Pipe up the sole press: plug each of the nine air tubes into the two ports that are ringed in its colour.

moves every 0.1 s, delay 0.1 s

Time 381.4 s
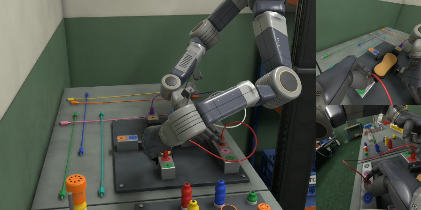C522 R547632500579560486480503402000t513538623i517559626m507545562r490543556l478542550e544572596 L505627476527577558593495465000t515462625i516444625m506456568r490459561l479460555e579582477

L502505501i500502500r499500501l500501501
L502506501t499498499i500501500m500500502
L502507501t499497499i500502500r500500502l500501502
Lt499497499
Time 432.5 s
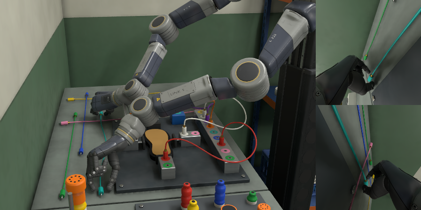C522 R443645579482566572402489485010t515529624i516564624m507545564r490542557l478541552e505569606 L462645456500581441599510514016t514475624i515433626m507456570r490459562l478460557e562578479

R501493500m500500502l501500501 L502494500m499500502r500500502
R501487500i500500501m500499503r500499502l501499502 L502487500t503502501m500500502r500500502l501500501
R502484500t500499501i500501501m500498504r500498504l501499504 L501483500t500498500m500500502r500500502
R502484501m500500503r500499504l500500503e495491503 L501484500t499496500
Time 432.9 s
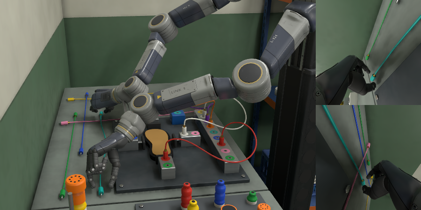C522 R443641578482566572402489485011t515528624i515566625m507544568r490541560l478540555e504567608 L463641455500581441599510514018t517478625i515433626m506456573r490459565l479460559e563578477

R501490501i500501500m500500502r500499505l500500503 L501490500t499496500r500501501l500500501
Rt500499500m500500502r500499503 Lt499497500m500500501r500501501
Rr500500502 L501499500
Rm499500502r500500501l500500501
R501501500500501500500t500504500i500496500m499500504r500500501l501499502 L501501500t500496500i500504500
